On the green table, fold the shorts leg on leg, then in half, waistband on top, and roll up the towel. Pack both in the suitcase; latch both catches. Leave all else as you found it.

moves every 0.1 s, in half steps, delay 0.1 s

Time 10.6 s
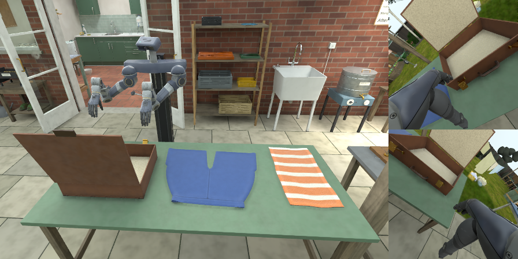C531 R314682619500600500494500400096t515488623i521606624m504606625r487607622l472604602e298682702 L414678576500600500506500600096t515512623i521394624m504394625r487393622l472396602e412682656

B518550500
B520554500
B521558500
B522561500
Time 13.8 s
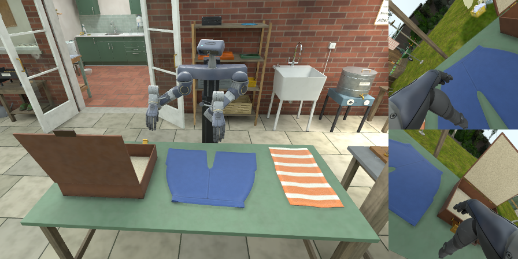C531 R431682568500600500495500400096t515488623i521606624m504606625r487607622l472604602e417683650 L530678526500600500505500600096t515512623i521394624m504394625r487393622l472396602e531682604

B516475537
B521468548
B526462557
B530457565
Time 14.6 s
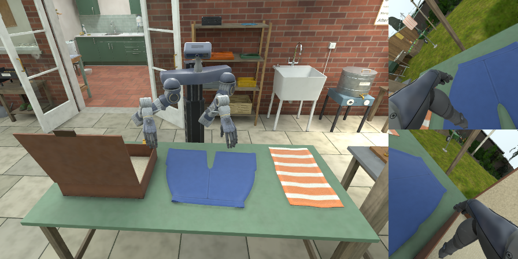C531 R437682514500600500529500404096t515488623i521606624m504606625r487607622l472604602e397682592 L545679508500600500471500596096t515512623i521394624m504394625r487393622l472396602e520682584

B529459563
B525464555
B520471545
B514478533
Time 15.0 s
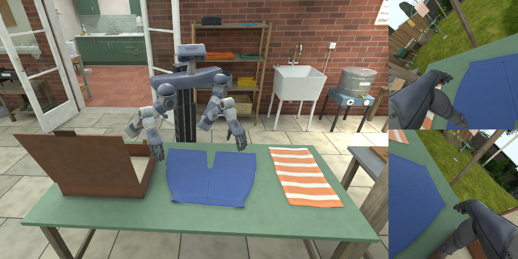C531 R448683486500600501546501411096t515488623i521606624m504606625r487607622l472604602e395682553 L556679500500600501454500589096t515512623i521394624m504394625r487393622l472396602e516682570

B508487520
B503495508
hold
hold
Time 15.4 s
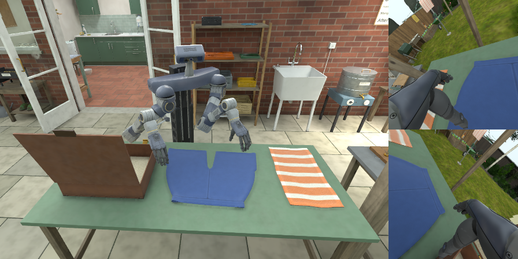C531 R452682480500600500551500414096t515488623i521606624m504606625r487607622l472604602e396682540 L559679499500600500449500586096t515512623i521394624m504394625r487393622l472396602e516682565

hold
hold
R500500500
L503496503
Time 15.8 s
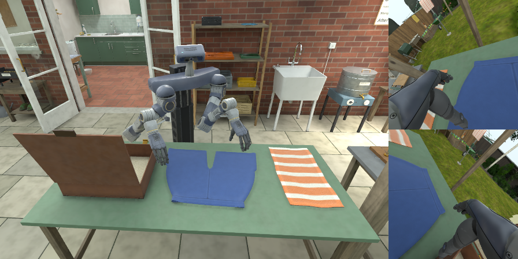C531 R452682480500600500550500414096t515488623i521606624m504606625r487607622l472604602e396683541 L559679499500600500449500586096t515512623i521394624m504394625r487393622l472396602e516682566

L509492504498502499500
L515486501493502497500e517502494
L520478497491502496500e527506492
L528474498490504494500e535506490
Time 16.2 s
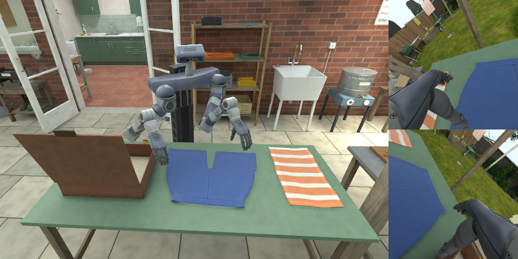C531 R452682480500600500550500414096t515488623i521606624m504606625r487607622l472604602e396683540 L561676499502600497450503587096t515512623i521394624m504394625r487393622l472396602e518683565

L533468499488506493500e543506490
L537464500488508491500e549506491
L539460499487510489500e555508491
L541458501486512485500e564510493
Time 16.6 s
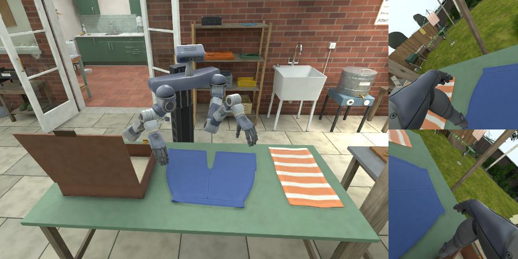C531 R452682480500600500550500414096t515488623i521606624m504606625r487607622l472604602e396682540 L568670498507599490455512588096t515512623i521394624m504394625r487393622l472396602e527684563

L542458505486514483500e569512498
L539460509487516480500e575510503
L536464512489518478500e580512508
L534470513493520477500e583510513
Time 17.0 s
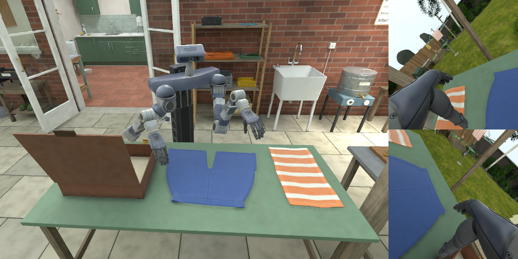C531 R452682480500600500550500414096t515488623i521606624m504606625r487607622l472604602e396682541 L577661497518596479467527591096t515512623i521394624m504394625r487393622l472396602e542686562

L530478516497520476500e587508519
L527486518499522478500e586510527
L525498519503524479500e586508533
L525508519506522480500e586508544
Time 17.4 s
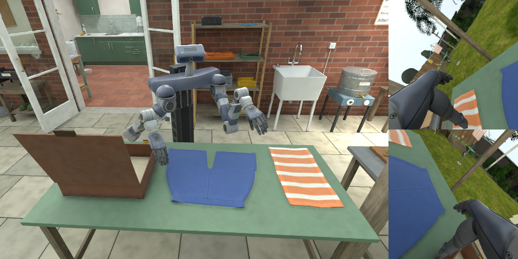C531 R452682480500600500550500414096t515488623i521606624m504606625r487607622l472604602e396683541 L585656500533590471490534594096t515512623i521394624m504394625r487393622l472396602e561688566

L527522518507520484500e584506550
L527530520509520488500e579506556
L528540522513518493500e574502561
L531548526514516497500e567500567
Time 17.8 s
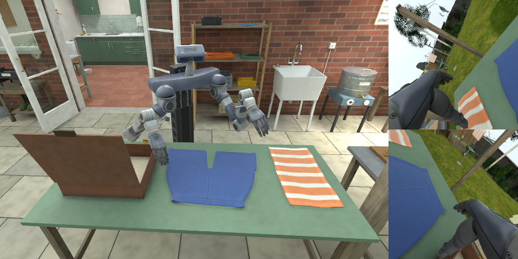C531 R452682480500600500550500414096t515488623i521606624m504606625r487607622l472604602e396683541 L591661504540587472509527596096t515512623i521394624m504394625r487393622l472396602e580690577

L532556530515514501500e559500570
L529560536516512507500e554500574
L526564541517510510500e546500575
L523564546515508513500e538498575
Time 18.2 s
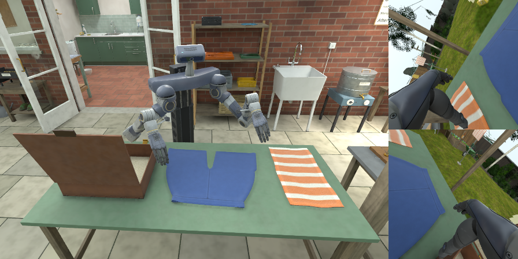C531 R452682480500600500550500414096t515488623i521606624m504606625r487607622l472604602e396683541 L597674511535591479519515597096t515512623i521394624m504394625r487393622l472396602e593690593

L520564549516506515500e531498573
L518562549516504517500e525498570
L514558550514502517500e518498568
L511554549512502518500e513498565
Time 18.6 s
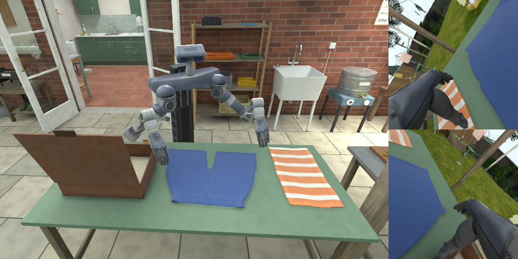C531 R452682480500600500550500414096t515488623i521606624m504606625r487607622l472604602e396683541 L601689522524597489522506597096t515512623i521394624m504394625r487393622l472396602e601690610

L507548548511500520500e509498557
L506540544508498519500e505498550
L503534538506498517500e502498545
L501530533506498515500e500498537
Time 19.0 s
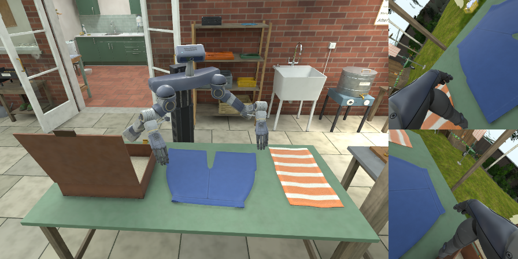C531 R452682480500600500550500414096t515488623i521606624m504606625r487607622l472604602e396683541 L602700532510599496521502598096t515512623i521394624m504394625r487393622l472396602e602689623

L501522529505496513500e501498529
L499516523504498509500e501498522
L499510515501500506500e499498515
L500506508501498504500e499498506
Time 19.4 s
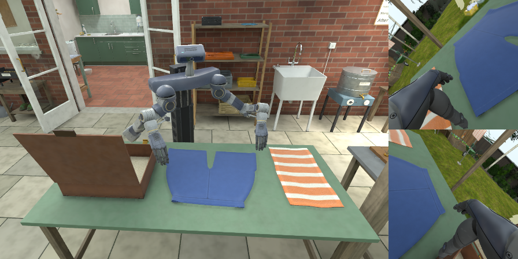C531 R452682480500600500550500414096t515488623i521606624m504606625r487607622l472604602e396683540 L602705538501600500519500598096t515512623i521394624m504394625r487393622l472396602e602689630

hold
L500498502500500500500
L500498502
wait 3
L499498504
hold
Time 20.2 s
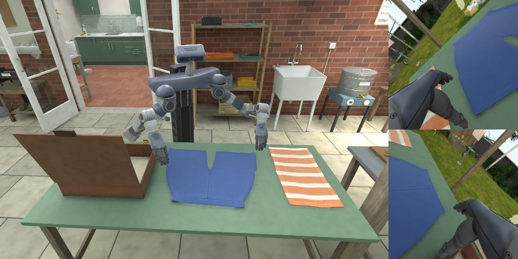C531 R452682480500600500550500414096t515488623i521606624m504606625r487607622l472604602e396683541 L602705538500600500519500598096t515512623i521394624m504394625r487393622l472396602e602689631

hold
Rt500501500i500499500m500499500r500499500 Lt500499500i500501500m500501500r500501500
R504500501t500504501i500498501r500498500l500499501 Lt500497501i500502501l500501500
R512502497t500509502i500495501m500497500r500497500l500498501 L500500502t500491502i500504501m500503500r500502500l500501501
R523504495500502500500t500501501i500498501 L500502502t500499500i500501500m500502500
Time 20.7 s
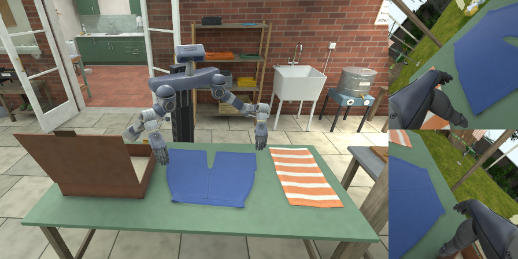C531 R453682480500600500551500414096t515490624i521604625m504606625r487605622l472604603e396683540 L602705538500600500519500598096t515510624i521396625m504395625r488394622l472397603e602689632

R533506490500504500500t500501500i500498500m500496500r500497500l500499501 L500504500t499500500i500501500m500502500r500502500l500501501
R544508488500504500500l500499501 L498506500t500503499
R554510483500504500500t500502500i500497500m500496500r500497500 L498506500t500500501i500501500m500502500r500502500l500502501
R561512482498506500500t500505501i500498501m500499500l500497501 L499506502r500502500
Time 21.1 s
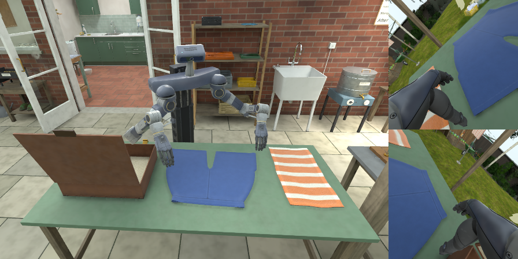C531 R462684477500600501548501412093t515493624i521601625m504602625r488602622l472602604e399682535 L602706538500600500519500598096t515509624i521397625m504397625r488396622l472398603e602690632

R567516480498506500500t500503500i500497500m500497500r500497500l500498501 L499508502t500498500i500502500m500503500r500503500l500502501
R575518476500506500500t500504501i500497500m500499500l500498501e538490450 L498510500t500494501i500503501m500501500r500502500
R580518475500508498500t500509501i500495500m500497500r500496500l500497502e543488447 L498510500t500497500m500503500r500502500l500499499
R584518474498508499500t500501500i500501500m500499500l500499500e551490447 L498512500t500496501i500504501m500501500l500501501
